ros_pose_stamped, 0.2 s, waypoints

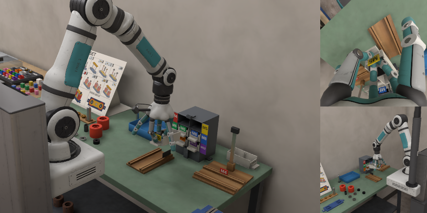R 483 -39 136, -7 0 -100, 99 8 -7, 4, tips 0 -12 145, 94 -31 143, 5 7 146, -5 7 147, -96 -31 142. Base. Camera -561 -976 852, 69 62 -38, 68 -73 4
pose: {position: {x: 0.4829, y: -0.0386, z: 0.1359}, orientation: {x: -0.678, y: -0.734, z: 0.025, w: 0.026}}
gripper: {position: 0.0037}
thumb: {thumb_x: 0.0000, thumb_y: -0.0122, thumb_z: 0.1452}
index: {index_x: 0.0941, index_y: -0.0307, index_z: 0.1430}
middle: {middle_x: 0.0050, middle_y: 0.0071, middle_z: 0.1462}
ring: {ring_x: -0.0055, ring_y: 0.0067, ring_z: 0.1465}
little: {little_x: -0.0961, little_y: -0.0312, little_z: 0.1423}
base: {forward: 0.0000, left: 0.0000, turn_left: 0.000}

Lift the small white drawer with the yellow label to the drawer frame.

pose: {position: {x: 0.5010, y: -0.0773, z: 0.1590}, orientation: {x: -0.675, y: -0.737, z: 0.034, w: 0.031}}
gripper: {position: 0.0109}
thumb: {thumb_x: 0.0000, thumb_y: 0.0102, thumb_z: 0.1291}
index: {index_x: 0.0905, index_y: -0.0298, index_z: 0.1447}
middle: {middle_x: -0.0100, middle_y: -0.0111, middle_z: 0.1301}
ring: {ring_x: 0.0105, ring_y: -0.0113, ring_z: 0.1295}
little: {little_x: -0.0960, little_y: -0.0310, little_z: 0.1424}
